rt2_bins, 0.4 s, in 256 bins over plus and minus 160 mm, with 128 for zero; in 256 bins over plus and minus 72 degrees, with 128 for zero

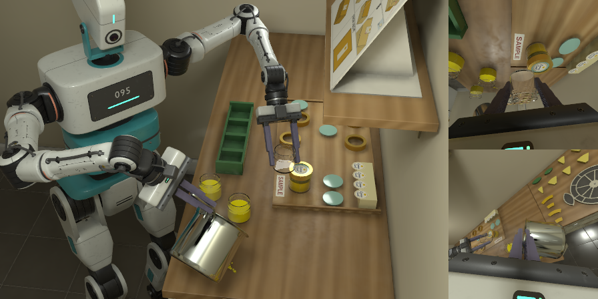R 626 -54 305, 23 62 -75, 20 -79 -59, 6. L 449 350 124, 62 -33 -71, 47 88 0, 65. Base. Camera 1497 -656 1290, -63 47 -61, 61 80 -1

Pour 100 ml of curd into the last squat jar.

0 128 128 128 128 128 128 255 163 59 125 129 129 120 145 128 128 128
